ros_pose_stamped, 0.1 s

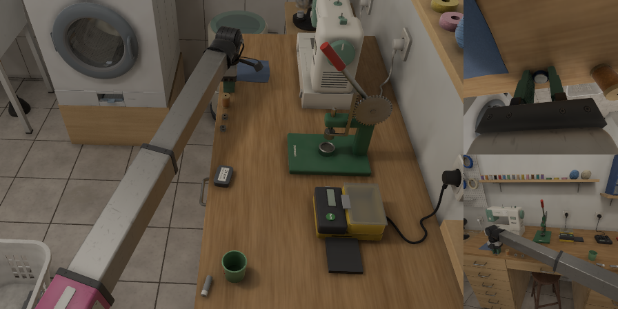R 1120 -379 913, 0 1 -100, -100 0 0, 27. Camera -156 -460 1847, 71 4 -70, 5 -100 -1
pose: {position: {x: 1.1203, y: -0.3792, z: 0.9134}, orientation: {x: -0.708, y: 0.706, z: 0.001, w: 0.002}}
gripper: {position: 0.0270}

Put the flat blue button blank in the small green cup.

pose: {position: {x: 1.1173, y: -0.3790, z: 0.9271}, orientation: {x: -0.708, y: 0.706, z: -0.001, w: 0.006}}
gripper: {position: 0.0177}
